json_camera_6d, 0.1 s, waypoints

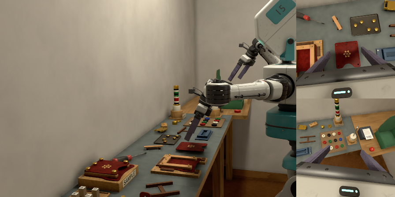R 561 -133 1992, -40 77 50, 66 -14 74, 128. L 205 174 1514, -37 89 27, 30 -16 94, 128. Base. Camera 1338, -4 -99 -16
{"right": {"position": [0.561, -0.133, 1.992], "rotation": [-0.636, -0.626, 0.450, 0.661, -0.143, 0.736], "gripper": 0.128}, "left": {"position": [0.205, 0.174, 1.514], "rotation": [-0.876, -0.434, 0.210, 0.304, -0.158, 0.940], "gripper": 0.128}, "base": [0.000, 0.000, 0.000]}

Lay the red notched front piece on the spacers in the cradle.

{"right": {"position": [0.561, -0.133, 1.993], "rotation": [-0.637, -0.627, 0.449, 0.659, -0.141, 0.739], "gripper": 0.128}, "left": {"position": [0.209, 0.178, 1.520], "rotation": [-0.867, -0.433, 0.246, 0.343, -0.162, 0.925], "gripper": 0.128}, "base": [0.000, 0.000, 0.000]}
